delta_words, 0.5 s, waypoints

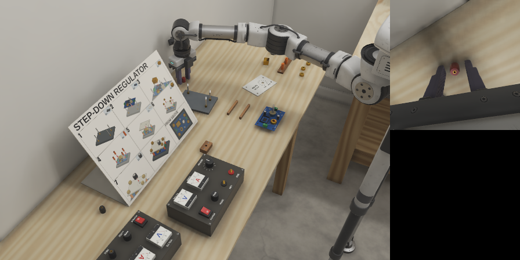R -80 915 1251, -1 100 1, 70 0 72, 37. Base. Camera 930, -3 70 72, 100 4 0

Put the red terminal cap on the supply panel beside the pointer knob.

R right 0 close 37 B500500500
